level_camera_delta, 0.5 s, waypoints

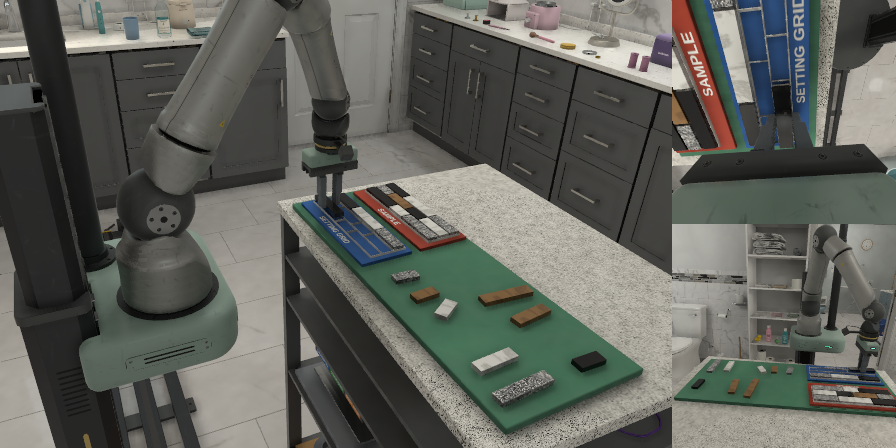R -4 594 1177, 0 100 0, -89 0 -45, 22. Base. Camera 643, 1 49 87, 100 -2 0

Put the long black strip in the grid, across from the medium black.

R500508500500500500478 B500500500
